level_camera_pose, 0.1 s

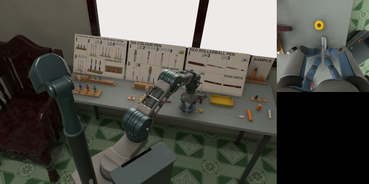R 317 1163 1101, 0 100 0, -85 0 -52, 29, tips 0 -24 157, 23 0 158, 0 24 158, -23 0 157. Base. Camera 1181, 0 68 74, 100 1 0
R579791525500600500415500448029t500500500i500500500m500500500r500500500 B500500500

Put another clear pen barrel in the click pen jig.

R579791525500600500415500448019t500505500i495500500m500495500r505500500
